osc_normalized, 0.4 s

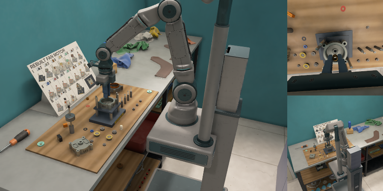R 427 96 141, 0 0 -100, -3 -100 0, 14. Base. Camera -165 1176 827, 30 -82 -49, -93 -36 2

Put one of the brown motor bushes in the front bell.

[-0.001, 0.000, -0.119, 0.000, 0.000, 0.000, 0.82, 0.000, 0.000, 0.000]
